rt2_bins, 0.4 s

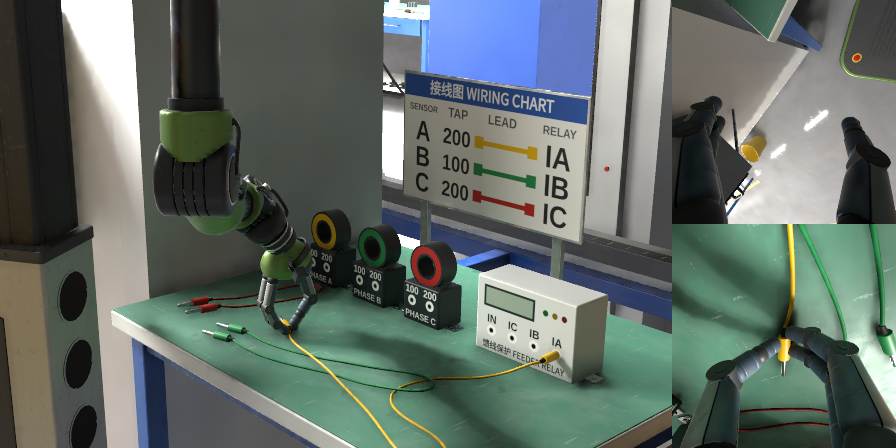R 387 -216 16, 1 1 -100, -69 73 0, 5, tips 0 -12 144, 12 10 146, -12 11 146. L 286 220 137, 40 0 -92, -92 0 -40, 126, tips 0 75 145, 12 -74 147, -12 -74 147. Base. Camera -1151 -805 681, 91 30 -28, 31 -95 0

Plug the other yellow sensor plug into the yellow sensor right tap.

0 130 129 145 130 128 125 255 128 128 129 128 128 128 128 128 128 128 128 128 128 128 128 0 128 128 128 128 128 128 128 128 128 128 128 128
